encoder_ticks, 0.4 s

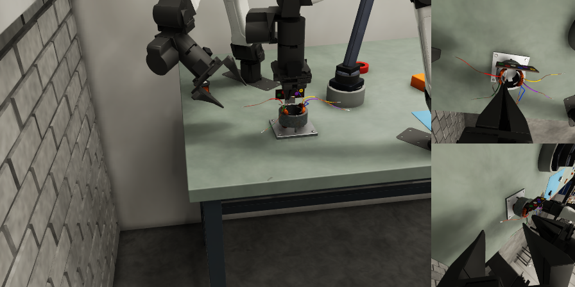R joints 16 21 95 75 46 -41, 306 -126 939, -34 62 -71, -67 37 64, 75. L joints 54 17 91 73 90 104, 236 -11 945, -1 1 -100, -77 64 2, 1. Camera 996 613 1400, -56 -65 -51, -74 67 -5
2235,2291,3132,2903,2574,1581,75,2658,2240,3085,2877,3069,3227,1

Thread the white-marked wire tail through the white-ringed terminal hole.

2235,2291,3132,2903,2574,1581,75,2664,2208,3140,2845,3068,3233,0
